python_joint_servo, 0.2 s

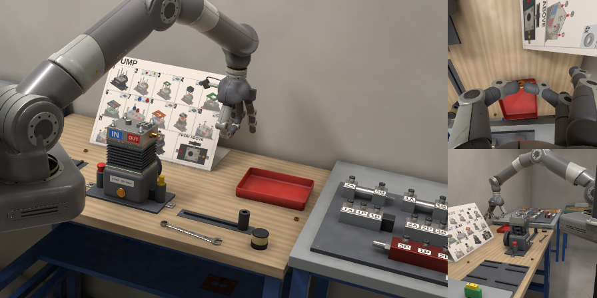R joints -21 53 6 63 -26 75 -29, 704 287 920, 1 0 -100, 82 57 1, 5, tips 0 -17 158, 30 99 174, 0 12 160, -30 96 176. Torso joints 747. Base. Camera -183 -1186 1596, 47 79 -39, 88 -47 9
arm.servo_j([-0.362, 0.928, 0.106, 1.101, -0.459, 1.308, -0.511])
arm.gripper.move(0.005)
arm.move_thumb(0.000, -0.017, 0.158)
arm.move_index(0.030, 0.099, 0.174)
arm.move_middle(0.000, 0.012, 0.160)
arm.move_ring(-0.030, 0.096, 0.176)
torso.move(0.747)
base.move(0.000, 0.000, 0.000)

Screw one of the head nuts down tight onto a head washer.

arm.servo_j([-0.370, 0.871, 0.097, 1.048, -0.496, 1.452, -0.571])
arm.gripper.move(0.000)
arm.move_thumb(0.000, -0.012, 0.156)
arm.move_index(0.030, 0.096, 0.176)
arm.move_middle(0.000, 0.003, 0.156)
arm.move_ring(-0.030, 0.095, 0.176)
